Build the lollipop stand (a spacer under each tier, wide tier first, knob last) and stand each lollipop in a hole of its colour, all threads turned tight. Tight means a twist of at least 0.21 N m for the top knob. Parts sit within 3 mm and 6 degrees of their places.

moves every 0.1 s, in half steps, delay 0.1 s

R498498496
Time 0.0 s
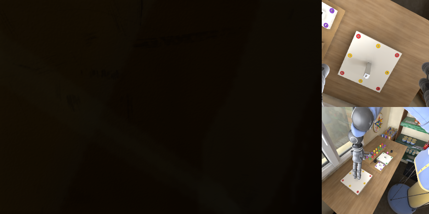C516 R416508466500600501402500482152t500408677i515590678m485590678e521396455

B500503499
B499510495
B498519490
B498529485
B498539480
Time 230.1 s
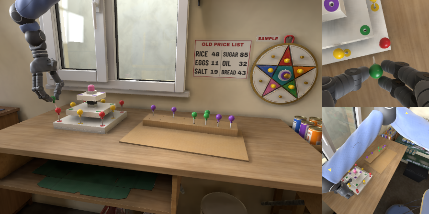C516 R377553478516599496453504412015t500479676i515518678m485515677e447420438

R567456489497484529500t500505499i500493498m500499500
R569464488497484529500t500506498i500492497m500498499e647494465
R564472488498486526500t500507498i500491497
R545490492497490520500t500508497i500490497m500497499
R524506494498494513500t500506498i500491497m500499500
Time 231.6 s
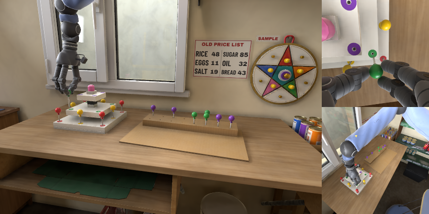C516 R396545476488599494469491406015t500479676i515518678m485515677e493418427

R499498498
hold
R499498498
R502500499
R506502499
R506502499
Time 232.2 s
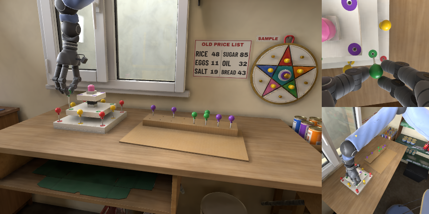C516 R397545476488599494469491406015t500479676i515518678m485515677e493418427

R504504498
R501506497
R499508498
R497508499
R497508499
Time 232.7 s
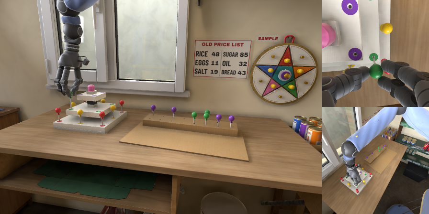C516 R398548476488599494469491406015t500479676i515518678m485515677e494420427

R496508497
R498510496
R499510498
R497508499
R496508497
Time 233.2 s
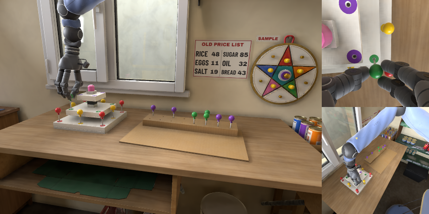C516 R398551476488599494469491406015t500479676i515518678m485515677e494422428

R498506496
R499502498
hold
hold
hold
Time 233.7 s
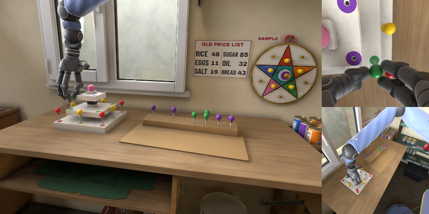C516 R398552476488599494469491406015t500479676i515518678m485515677e494423429

Rt500502499i500497499
Rt500501500i500499500
Rt500498500i500502500m500502500
Rt500497500i500503500m500503500
Rt500497500m500504500
Ri500503500
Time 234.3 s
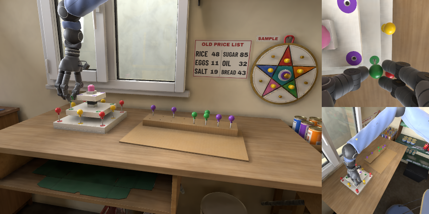C516 R398552476488599494469491406019t500477677i515521679m485517677e494423429

Rm500504501
hold
R496486497m500503501
R496462497e501478493
R511444494500502500500e513466482
R535436488502506499500i500499499e536464470
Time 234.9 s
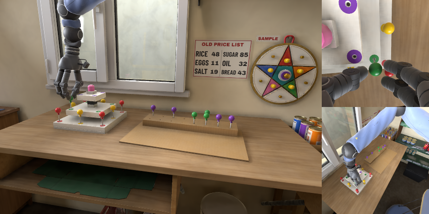C516 R398549476488599494468491406024t500476677i515523679m485521678e494420428

R565446481502512499500t500498500i500501499m500503500e564474459
R590466477502516499500e584488453
R605490471500516500500i500502500e593500448
R607502470500516500500e589504446
R607506470501516497500
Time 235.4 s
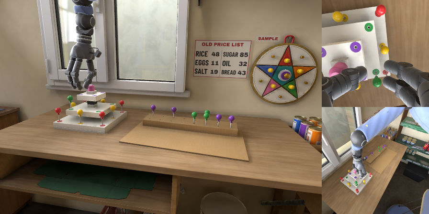C516 R417538471488599497458492409027t500474677i515524678m485524678e512414416

R605508471501516497500
R606510473501516497500e582516441
R607512475501516497500e576514439
R609512478501516497500e572518439
R609512483501516497500e570516436
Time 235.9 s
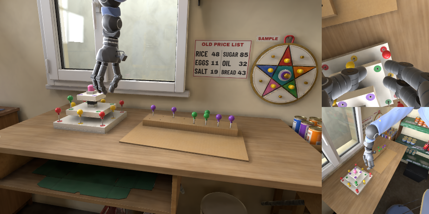C516 R446541464488599501445494417028t500474677i515524678m485525678e535416399

R609512487501516497500e564518437
R608510490501516497500e561518436
R609512492501516497500e556522439
R608512494501516497500e560540438
R610512498501516497500e559556441
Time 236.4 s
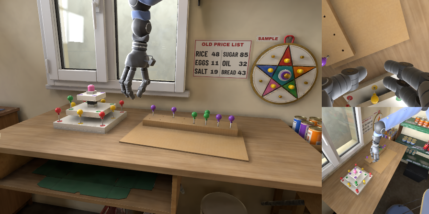C516 R476545461489599503433495426028t500474677i515524678m485525678e552421381

R610512502503516496500e547546448
R609512505503516496500e535528452
R608512506501516497500e529520457
R608512508501516497500e524520464
R608512511503516496500
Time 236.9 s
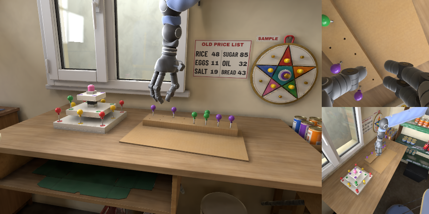C516 R507549462491599506423496436028t500474677i515524678m485525678e564430367

R608516511503516496500
R604520508502516495500
R588522508502514495500e515538485
R562522506501510497500e514540488
R532518501501506497500
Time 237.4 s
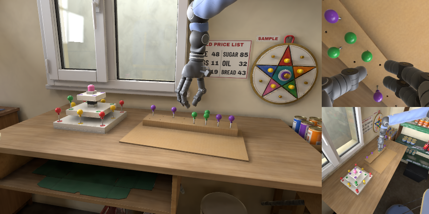C516 R535555465494600508415499448028t500474677i515524678m485525678e569437359

R509506500
hold
hold
hold
R498514496
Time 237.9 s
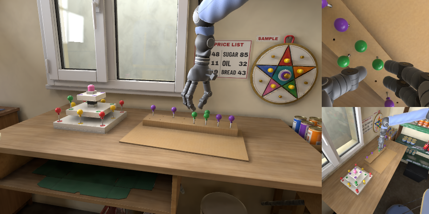C516 R539557465495600508413500450028t500474677i515524678m485525678e570440358

R497532495
R497538495
R496532497
R496518497
R497502499
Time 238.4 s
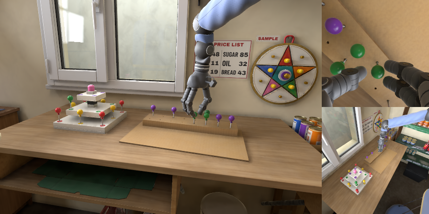C516 R539565465495600508413500450028t500474677i515524678m485525678e571444359

hold
Rt500505500i500496500m500496500
hold
Rt500505500i500495500m500496500
Rt500505500i500495500m500496500
